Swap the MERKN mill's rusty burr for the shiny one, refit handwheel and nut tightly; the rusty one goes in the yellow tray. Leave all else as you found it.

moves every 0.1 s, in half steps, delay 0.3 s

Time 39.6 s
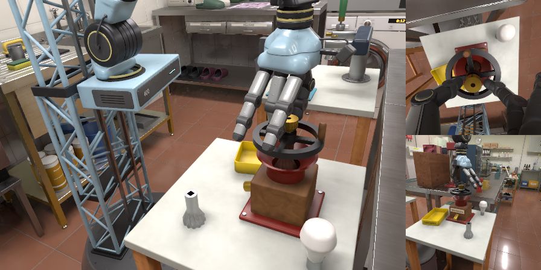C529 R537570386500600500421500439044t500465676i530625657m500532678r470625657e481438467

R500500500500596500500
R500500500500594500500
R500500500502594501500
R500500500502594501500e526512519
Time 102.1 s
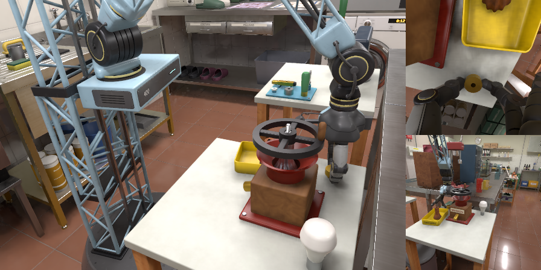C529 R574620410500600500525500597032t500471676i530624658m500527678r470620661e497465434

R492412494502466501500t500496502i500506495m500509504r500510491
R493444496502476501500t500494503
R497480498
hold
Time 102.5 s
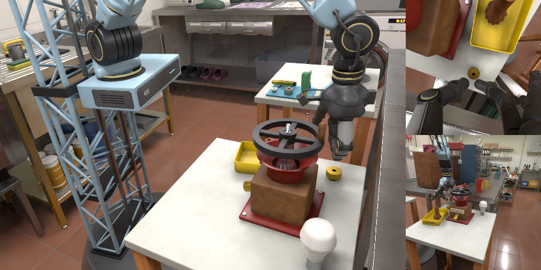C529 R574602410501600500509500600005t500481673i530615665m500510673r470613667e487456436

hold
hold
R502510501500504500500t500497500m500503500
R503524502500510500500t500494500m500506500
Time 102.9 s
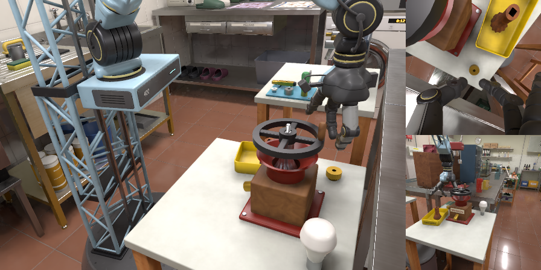C529 R573597409500600500502500600024t500475676i530624657m500523678r470624657e486455435

R503538502500518500500t500491500m500509500
R504548501500524500500t500489500m500511500
R506552502500526500500
R506552502500524500500
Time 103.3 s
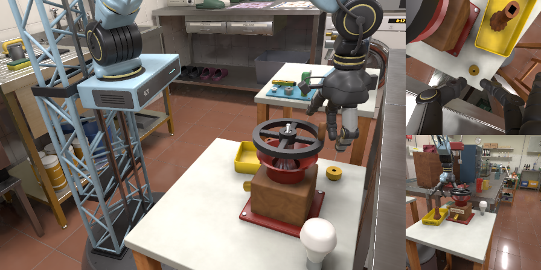C529 R573600409500600500507500600032t500472676i530624657m500527678r470625656e488457435

R503554502500516500500
R502552501
R502548501
R500542500
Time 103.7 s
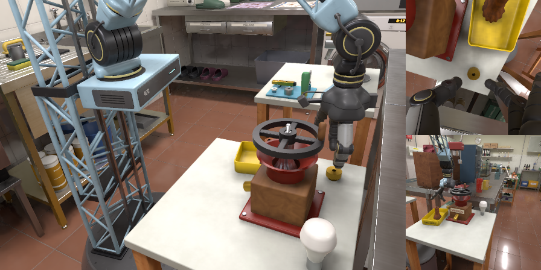C529 R574611410500600500524500597050t500463676i530624657m500536678r470625656e495463434

R500536500
R499526502
R499512502
R499504502
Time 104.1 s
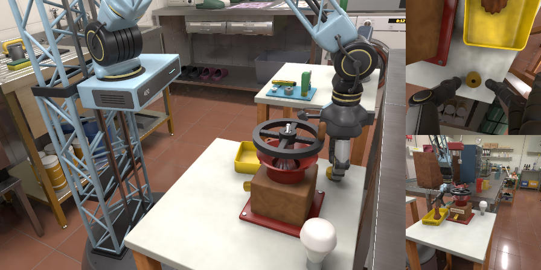C529 R575621410500600500525500597051t500462676i530624657m500536678r470625656e499468432

hold
hold
R502500501t500503500m500497500
R503502499t500507500m500493500
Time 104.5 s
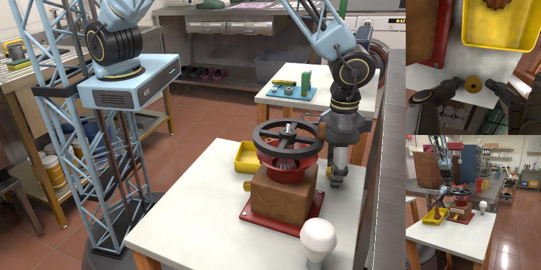C529 R575623410500600500525500597051t500462676i530624657m500536678r470625656e499468432

Rt500510500m500490500
Rt500511500m500489500
Rt500504499i500499500m500495499r500499502
Rt500501500i500500499m500501500r500500501
Rt500504499i500499500m500494498r500499501
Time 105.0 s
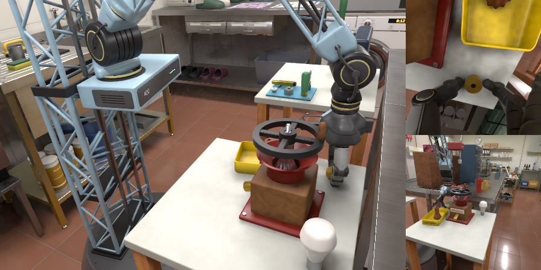C529 R575624410500600500525500597034t500470676i530624657m500527678r470625656e500469432

R500496500t500510497i500495504m500485495r500494505
R500488500t500515495m500477492r500492507
R500474500i500492506r500492506
R499448502500496500500i500492506r500494504
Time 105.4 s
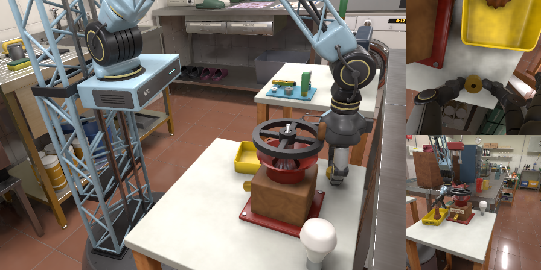C529 R575623410500600500525500597030t500472676i530622658m500525677r470621660e500469432

R497424501500492500500i500492506r500494504
R497410498500480500500i500492505r500492505
R493406496500470500500i500492505r500492505
R492408494500466500500i500492505r500492504
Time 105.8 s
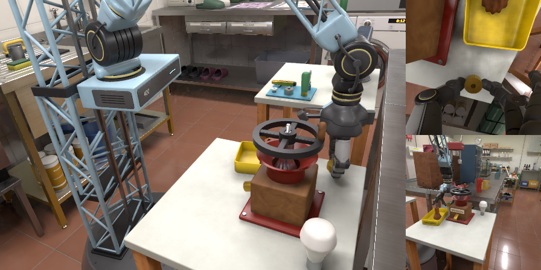C529 R575614410500600500522500597028t500473675i530613666m500525677r470611668e495463434

R488408492500464500500i500493504r500494503
R483410489500464500500i500493504r500495503
R480412487499464502500i500493504r500494503
R472416484501464503500
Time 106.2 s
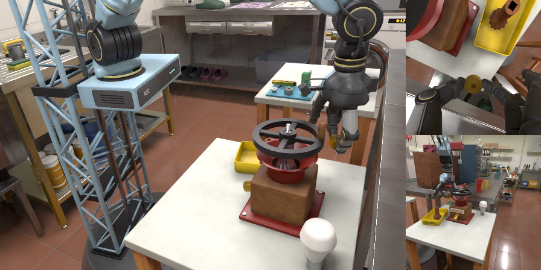C529 R573594409501600500499500600028t500473675i530604671m500525677r470602673e484455436

R466418480502464501500i500495503r500497501
R457426471500466500500r500498501
R449432469500466500500
R442444464502464501500
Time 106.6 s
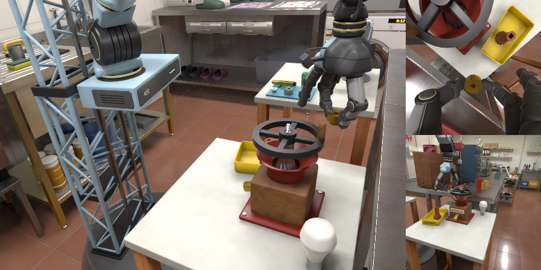C529 R568576406500600500473500596028t500473675i530597675m500525677r470596676e473447437

R434456459502464501500
R425474453500464500500
R424484455499466502500
R426498456499470502500
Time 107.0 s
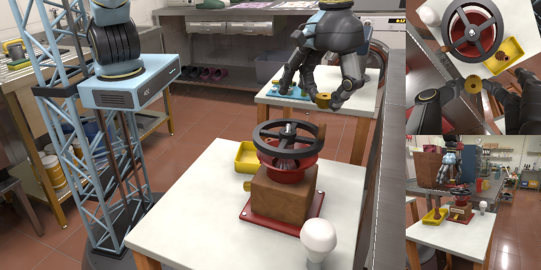C529 R556564398500600500449500586028t500473675i530595676m500525677r470595676e461442438

R435506457500476500500
R452514471502486501500
R474514485
R492510494
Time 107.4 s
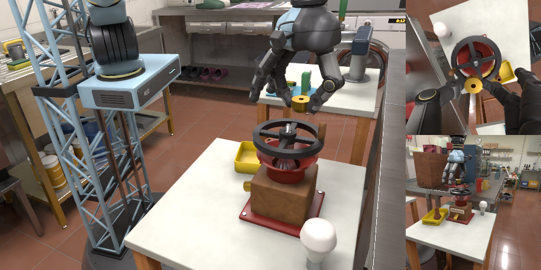C529 R540563389501600500431501572028t500473675i530595676m500525677r470595676e450439438

hold
hold
hold
R502500501
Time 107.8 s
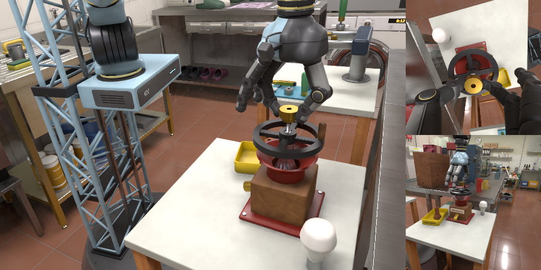C529 R537565387500600500429500571028t500473675i530595676m500525677r470595676e449440437

R500504500
R500508500
R500510500
R500510500
R500512500
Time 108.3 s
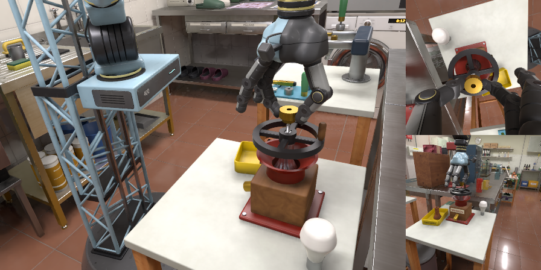C529 R537566387500600500429500571028t500473675i530595676m500525677r470595676e449440436

R500512500
R500510500
R500510500498500499500
R500510500
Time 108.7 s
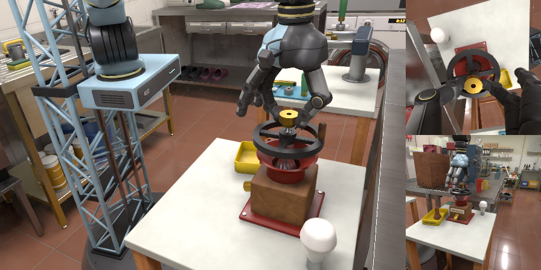C529 R537569387500600500429500571028t500473675i530595676m500525677r470595676e450441435

R500510500
R500500500
R500498500
hold
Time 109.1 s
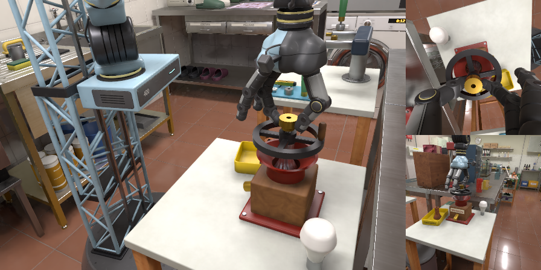C529 R537571387500600500429501571028t500473675i530595676m500525677r470595676e450441435

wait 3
R500500500500514500500
R500500500500534500500t500512496m500481494r500499500
R500500500500562500500m500482494
R500500500500584500500t500511497m500483495
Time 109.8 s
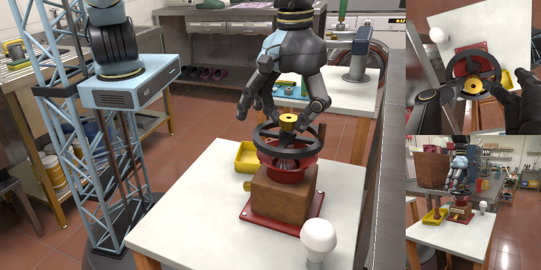C529 R537570387500600500430500571028t500473675i530595676m500525677r470595676e450441435

R500500500500594500500
R500500500500594500500
R500500500498592499500
R500500500498592499500
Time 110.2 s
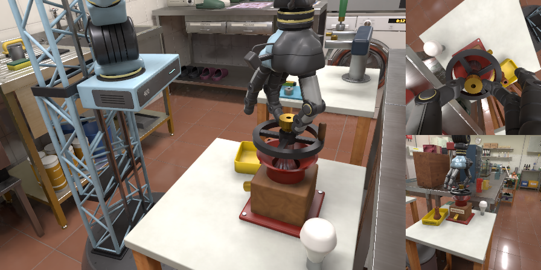C529 R537570387500600500472500596029t500473675i530595676m500525677r470594677e454440439

R499500502500592500500
R500500500500592500500
R500500500500592500500
R499500502500592500500
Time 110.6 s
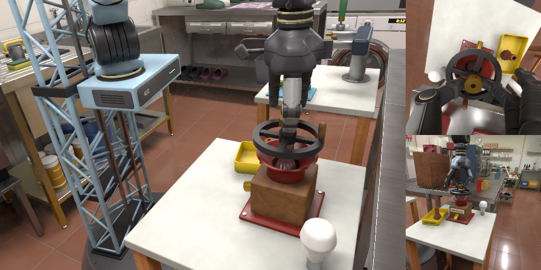C529 R537570387500600500538500592029t500473675i530595676m500525677r470594677e458438444

R499500502500592500500
R501500503500594500500
R501500503500594500500
R500500500500592500500
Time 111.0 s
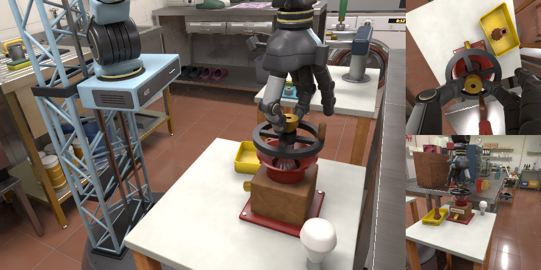C529 R537570387500600500587500549029t500473675i530595676m500525677r470594677e462437449

R499500502500592500500
R501500503500592500500
R502500501500592500500
R502500501500592500500
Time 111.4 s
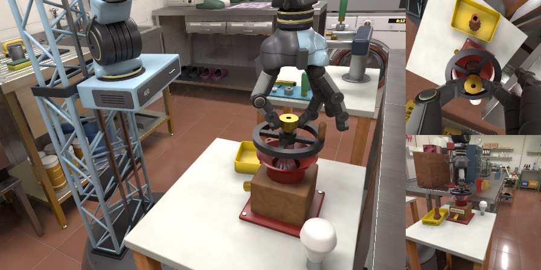C529 R537570387500600500599500483029t500473675i530595676m500525678r470594677e466437453

R500500500500592500500
R500500500500592500500
R500500500500592500500
R500500500500592500500
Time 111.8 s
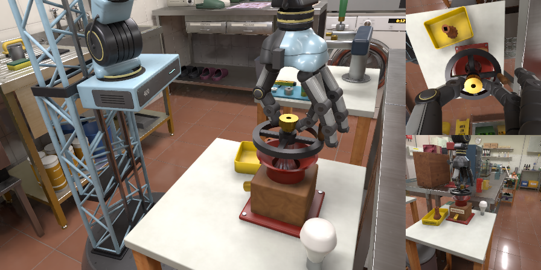C529 R537570387500600500566500425029t500473675i530595676m500525678r470594677e470437456

R502500501500592500500
R502500501500592500500
R500500500500592500500
R500500500500592500500
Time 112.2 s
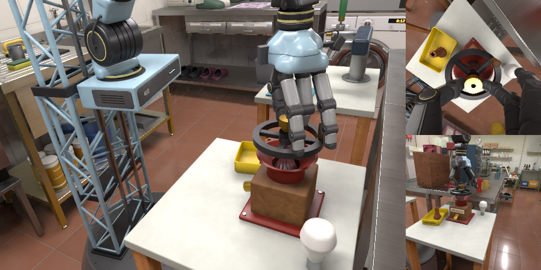C529 R537571387500600500505500400029t500473675i530595676m500525678r470594677e474437460

R500500500500592500500e513502513
R500502500500592500500
R500502500500592500500
R500500500500592500500
